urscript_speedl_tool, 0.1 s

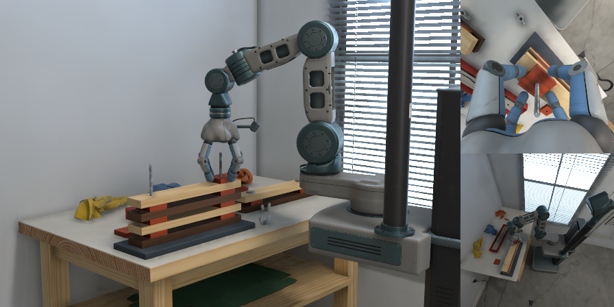R -29 338 1778, 0 100 0, -70 0 -72, 62, tips 0 -41 157, 40 0 157, 0 40 157, -40 0 157. Base. Camera 1337, 0 16 99, 100 0 0

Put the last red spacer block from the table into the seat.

speedl(in_tool([-0.001, 0.000, -0.119, 0.00, 0.00, 0.00]), a=5)
rq_move(147)
set_thumb([0.000, 0.000, 0.000])
set_index([0.000, 0.000, 0.000])
set_middle([0.000, 0.000, 0.000])
set_ring([0.000, 0.000, 0.000])
set_base([0.000, 0.000, 0.00])
